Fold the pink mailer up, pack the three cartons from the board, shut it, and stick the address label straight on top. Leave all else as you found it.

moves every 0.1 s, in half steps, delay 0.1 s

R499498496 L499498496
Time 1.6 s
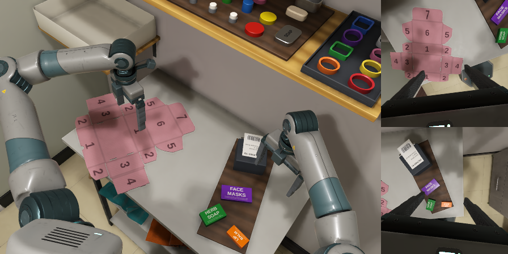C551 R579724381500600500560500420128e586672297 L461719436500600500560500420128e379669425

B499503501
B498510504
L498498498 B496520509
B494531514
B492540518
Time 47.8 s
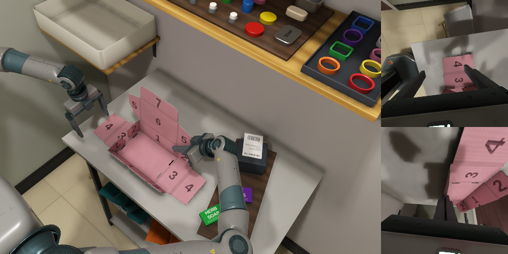C551 R500767437439566544438494422002e539721322 L415768464510599501563492577126e324693474

L473596521498500516500
L494578503498500512500
L500542500
L500510498
hold
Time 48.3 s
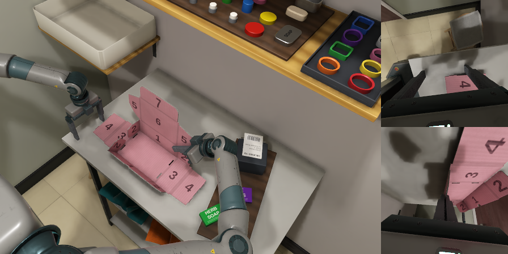C551 R500767437439566543438494422002e539722322 L408784470500600499563501577126e324699474

hold
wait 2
R498500500 L500498498
hold
hold
L509498489
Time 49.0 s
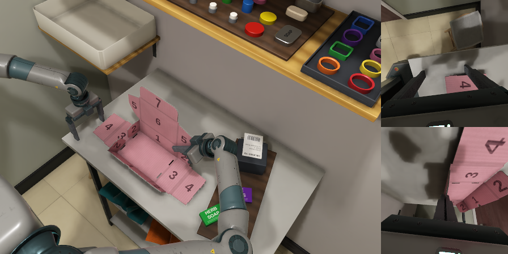C551 R500767437439566544438494422002e539722322 L408784469500600499563500577126e324699474

L516496484
L516490482
R500504498 L511482489
R498520500 L509468489
R496536499 L511456489
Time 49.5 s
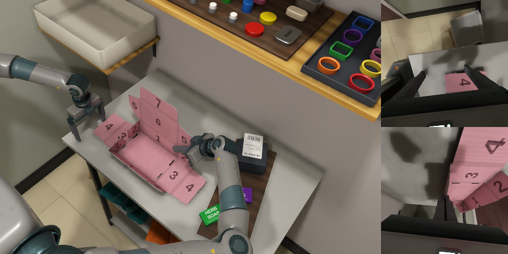C551 R501767437440567543438494422002e539721322 L410782467499600500563501578126e327699474

R494534499 L518448484
R494520499 L525446479
L532456474
L536474470e541486507
L541506467
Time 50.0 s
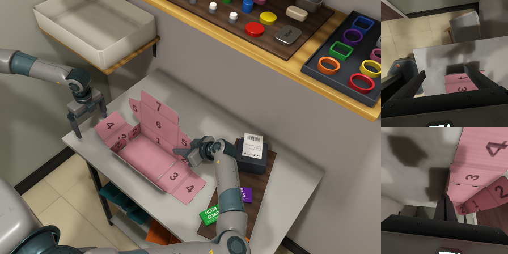C551 R501771437440566544438495422002e538724322 L414773464500600500562500578126e329695475

L543536463
L544560459
L544562459500502500500
L539524463511502491500
L535484464523502481500
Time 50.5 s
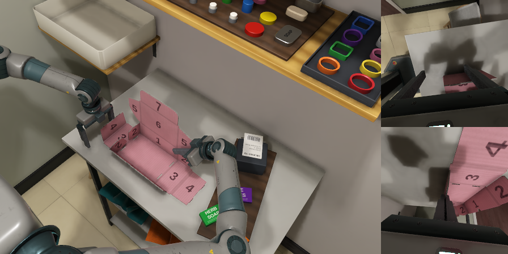C551 R501771437439566544438494422002e538724323 L423781457500600501562499578126e340699476

R495508495502500496500 L540450459532502474500
R492508497505500495500 L553438448532504470500
R492508497 L568442438528506473500
L575456435521508480500
L574472439511506489500e597498496
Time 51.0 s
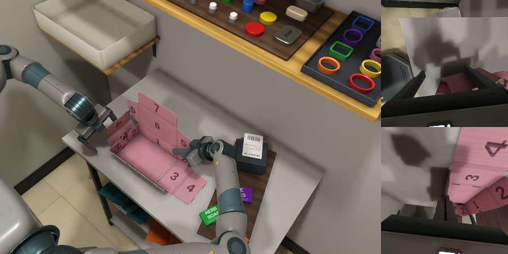C551 R500771437440567545438498421002e538724321 L432771448518595524559470575126e346699477

L567482446
L556486471
R496506498500502500500 L545490494498504500470
L543490514496506501500
L538492519496508503460
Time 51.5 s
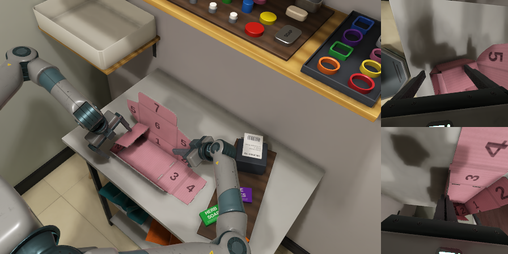C551 R500771437440567545438497421002e538724322 L445767442521594528558465573112e364698475

L535500509494510503476
L537512497489512507500
L540520485485516510500
L541528477478522513500
R469508504500494500500 L540544473473530521500
